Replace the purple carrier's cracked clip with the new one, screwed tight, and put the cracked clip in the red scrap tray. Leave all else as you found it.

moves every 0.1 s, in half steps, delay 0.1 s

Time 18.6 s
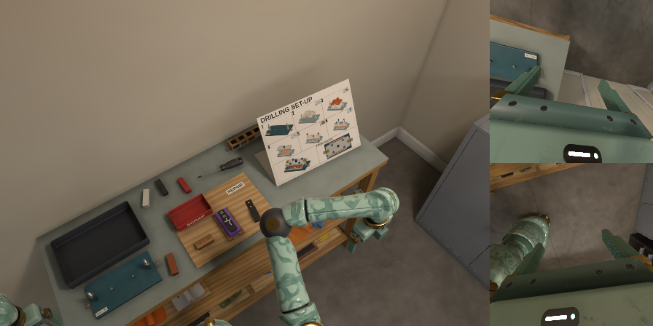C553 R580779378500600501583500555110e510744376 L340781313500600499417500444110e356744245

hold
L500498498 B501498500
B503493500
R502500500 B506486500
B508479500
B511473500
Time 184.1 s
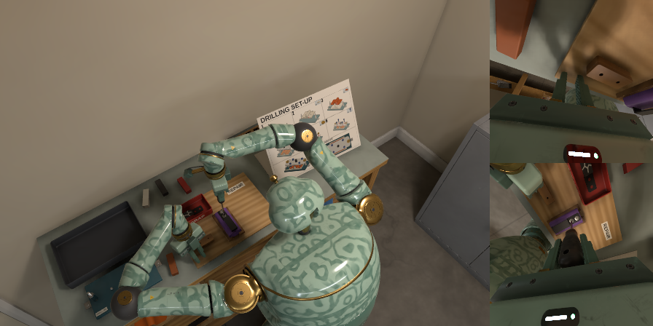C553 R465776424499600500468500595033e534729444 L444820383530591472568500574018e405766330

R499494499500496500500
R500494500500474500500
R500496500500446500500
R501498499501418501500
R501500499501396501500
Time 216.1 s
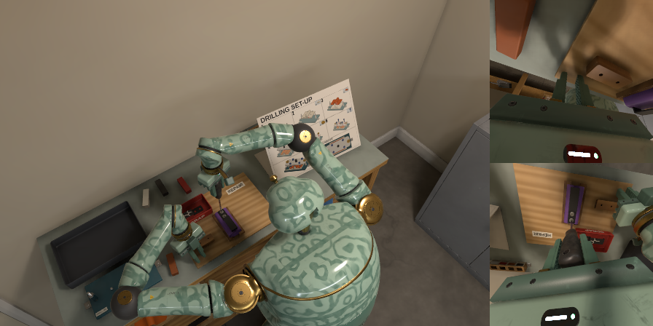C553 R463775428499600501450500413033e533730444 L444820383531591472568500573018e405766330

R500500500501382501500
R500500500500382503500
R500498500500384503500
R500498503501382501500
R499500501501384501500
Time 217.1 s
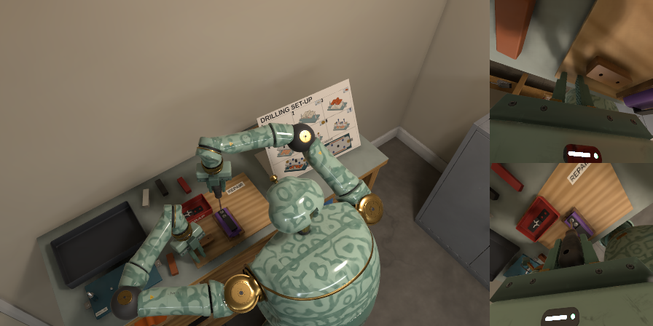C553 R463775428499600500599501514033e533731445 L444820383531591472568500573018e405766330

R500508500500484500500
R501506499500544500500
R501504499499590499500
R500504500497610497500
R500504500497614497500
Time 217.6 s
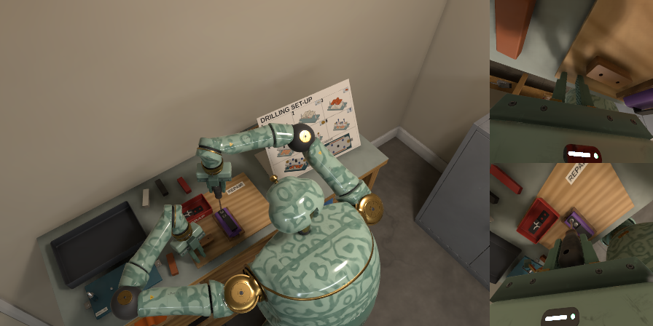C553 R463776428499600500599501489033e533731445 L444820383531591472568500573018e405766330

R501504499499616499500
R501504499499616499500
R501504499497614497500
R500504497497614497500
R500504497499614499500
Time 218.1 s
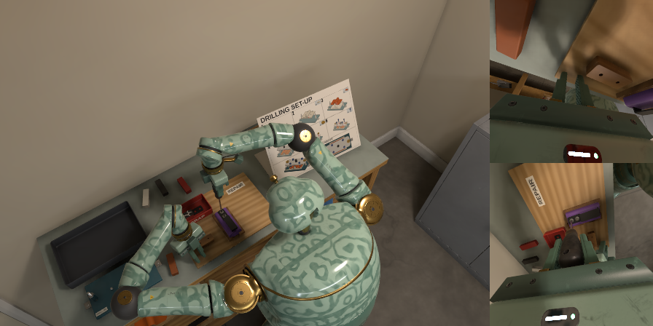C553 R463776428499600500538500407033e533731445 L444820383531591472568500573018e405766330

R500504497499614499500
R499504499497614497500
R499504499497614497500
R499504499499614499500
R499504499499614499500
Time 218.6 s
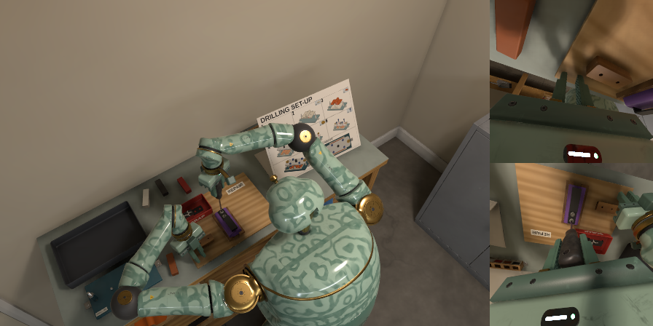C553 R463776428499600500437499423033e533730444 L444820383531591472568500573018e405766330

R499504499497614497500e496508504
R499504499497614497500
R499504499499614499500
R499504499499612499500
R497504500497614497500
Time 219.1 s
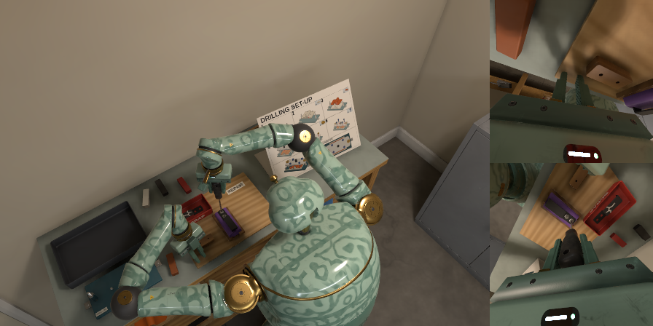C553 R463776428499600500402499519033e533731445 L444820383531591472568500573018e405766330

R497504500497614497500
R497504500499614499500
R499504501499608499500
R499504501499566499500
R500504500499524499500
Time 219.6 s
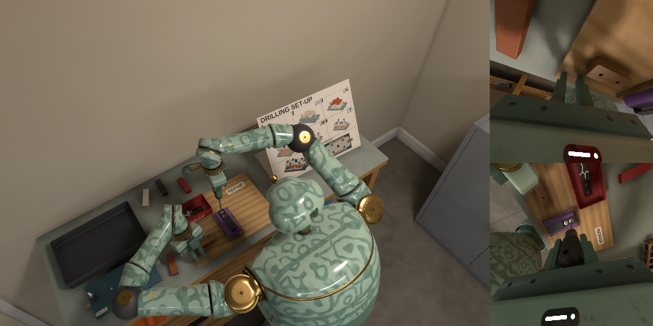C553 R462776428499600500463499593033e532731444 L444820383531591472568500573018e405766330

R500504500500506500500
hold
R500502500
R499498499
R499494499500496500500
R500494500500474500500
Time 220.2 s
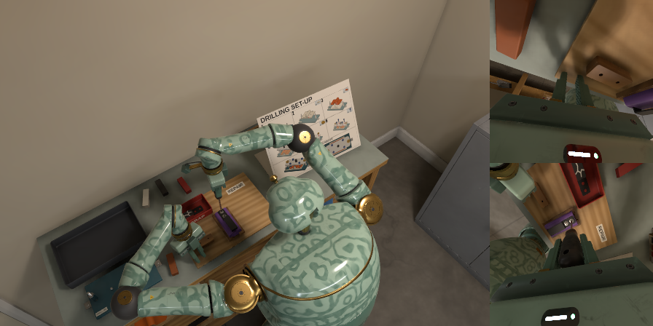C553 R462776428499600500468500595033e532731444 L444820383531591472568500573018e405766330

R500498500501448501500
R500500500501418501500
R501500499501394501500
R501498499501386501500
R503498500503382503500
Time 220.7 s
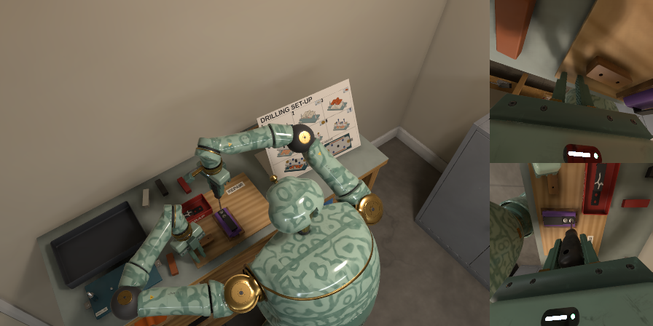C553 R462776428499600500420499559033e532730444 L444820383531591472568500573018e405766330

R503500500501382504500
R501500499501384501500
R500498500501384501500
R500498500501384501500
R501498501501382501500
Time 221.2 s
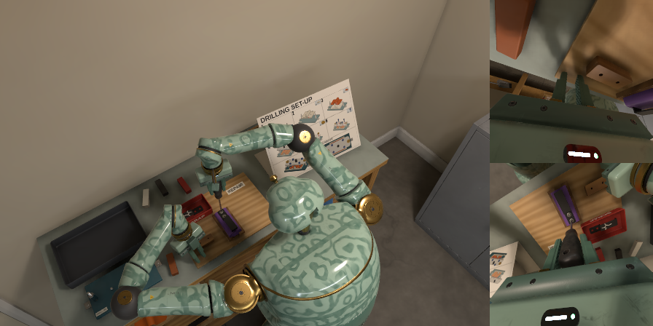C553 R463776428499600500411499454033e533731444 L444820383531591472568500573018e405766330

R501500501503382503500
R501500501501384504500
R501498501500384503500
R500498500501382501500
R500500500501382501500
